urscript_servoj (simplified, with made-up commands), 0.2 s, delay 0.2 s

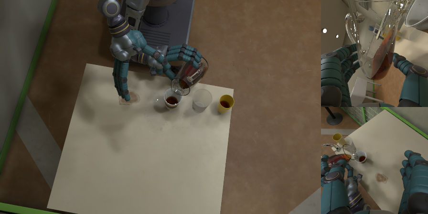R joints -31 42 -27 98 67 25 -5, 848 82 286, 46 49 -74, 73 -68 0, 202, tips 0 -119 232, 37 116 235, 0 116 235, -37 116 235. L joints -24 84 -17 86 102 -97 6, 686 294 130, 14 99 3, 39 -3 -92, 110, tips 0 73 232, 37 -60 235, 0 -65 234, -37 -62 234. Torso joints 68. Camera 1476 202 1701, -34 -2 -94, -17 98 4
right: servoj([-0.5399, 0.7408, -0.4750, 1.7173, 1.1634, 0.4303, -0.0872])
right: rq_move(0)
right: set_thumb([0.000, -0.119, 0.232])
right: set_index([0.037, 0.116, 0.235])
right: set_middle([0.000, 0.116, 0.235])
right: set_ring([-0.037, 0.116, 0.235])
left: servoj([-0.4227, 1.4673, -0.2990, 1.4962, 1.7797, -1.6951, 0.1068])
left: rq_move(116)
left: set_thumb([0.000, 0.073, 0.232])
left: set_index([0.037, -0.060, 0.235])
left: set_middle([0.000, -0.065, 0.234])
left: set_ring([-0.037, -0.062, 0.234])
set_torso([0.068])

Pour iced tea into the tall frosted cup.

right: servoj([-0.5396, 0.7401, -0.4744, 1.7184, 1.1642, 0.4295, -0.0886])
left: servoj([-0.4237, 1.4632, -0.2984, 1.5002, 1.7793, -1.6956, 0.1121])
left: rq_move(135)
left: set_thumb([0.000, 0.036, 0.227])
left: set_index([0.037, -0.044, 0.233])
left: set_middle([0.000, -0.050, 0.233])
left: set_ring([-0.037, -0.046, 0.232])
